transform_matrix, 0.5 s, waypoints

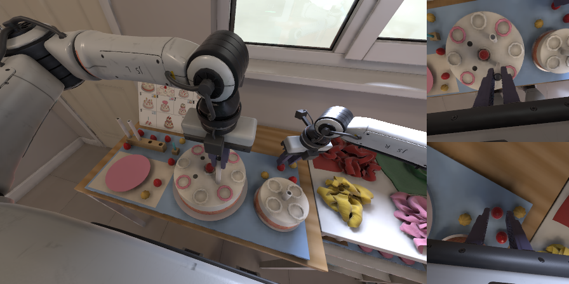R 531 -176 72, 20 7 -98, 33 -94 0, 36. L 356 61 229, 14 0 -99, -1 -100 0, 15. Base. Camera 145 20 554, 64 17 -75, 26 -97 0
right matrix: 0.921 0.335 0.198 0.531 0.328 -0.942 0.068 -0.176 0.210 0.002 -0.978 0.072; gripper: 0.036
left matrix: 0.990 -0.008 0.144 0.356 -0.008 -1.000 0.000 0.061 0.144 -0.002 -0.990 0.229; gripper: 0.015
base: 0.000 0.000 0.000

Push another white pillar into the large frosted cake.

right matrix: 0.921 0.339 0.194 0.531 0.331 -0.941 0.074 -0.176 0.207 -0.004 -0.978 0.072
left matrix: 0.989 -0.008 0.145 0.357 -0.008 -1.000 0.000 0.061 0.145 -0.001 -0.989 0.168; gripper: 0.036
base: 0.000 0.000 -0.001
